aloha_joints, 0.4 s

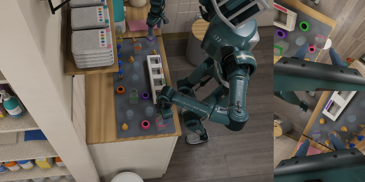R joints 110 46 -95 113 -73 93 -69, 399 -169 1067, -1 0 -100, 70 72 0, 70. L joints 125 69 -123 106 102 -87 44, 423 366 1019, 0 0 -100, -20 98 0, 70. Torso joints 401. Base. Camera 627 984 2290, -6 -52 -85, -100 9 1
[2.186, 1.204, -2.155, 1.842, 1.776, -1.513, 0.774, 0.64, 1.928, 0.799, -1.666, 1.976, -1.274, 1.623, -1.200, 0.64, 0.401, 0.000, 0.000, 0.000]

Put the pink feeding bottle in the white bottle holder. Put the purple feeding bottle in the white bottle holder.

[2.186, 1.204, -2.155, 1.841, 1.776, -1.513, 0.774, 0.64, 1.848, 0.923, -1.728, 1.987, -1.388, 1.569, -1.163, 0.64, 0.401, 0.000, 0.000, 0.000]
